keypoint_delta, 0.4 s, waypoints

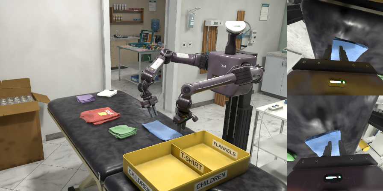R 83 673 1644, 37 91 -17, 83 -24 51, 22. L 238 674 1435, 1 93 37, -79 23 -57, 25. Base. Camera 1576, 0 31 95, 100 -2 0

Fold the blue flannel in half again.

R583460462443501480465508450 L473466496511497510518506475 B500500500
